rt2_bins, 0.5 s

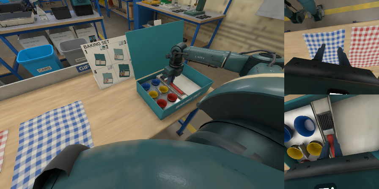R 436 -460 93, 1 0 -100, 1 -100 0, 15. L 276 306 242, 0 -1 -100, 33 94 -1, 41. Base. Head -31 49. Camera 96 -41 549, 56 -34 -75, -52 -85 0

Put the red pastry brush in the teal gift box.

0 128 128 121 128 128 128 255 128 128 128 128 128 128 161 128 128 128 128 128
